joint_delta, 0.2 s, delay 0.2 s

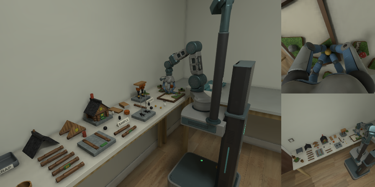R joints 52 -43 3 126 1 50 55, 452 -183 37, 0 -1 -100, 43 -90 1, 23, tips 0 -21 157, 21 0 157, 0 21 157, -21 0 157. Torso joints 532. Base. Camera -292 1153 562, 60 -73 -34, -78 -62 -4

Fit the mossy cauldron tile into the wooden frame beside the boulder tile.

R500500497498500505499509t500495500i505500500m500505500r495500500 B500500500
